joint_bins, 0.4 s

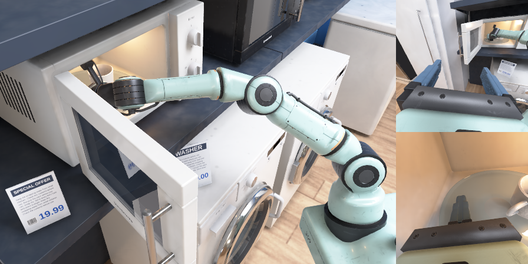R joints 11 43 24 46 92 -45 60, 702 -382 1170, 76 -49 -42, -54 -84 0, 0. L joints 9 -63 -11 135 46 49 90, 186 226 1295, 89 -43 -13, -45 -85 -27, 94. Torso joints 337. Camera 480 364 1692, -12 -75 -65, -99 15 1

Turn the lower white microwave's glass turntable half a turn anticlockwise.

125 87 115 206 103 114 195 0 128 128 128 128 128 128 128 255 128
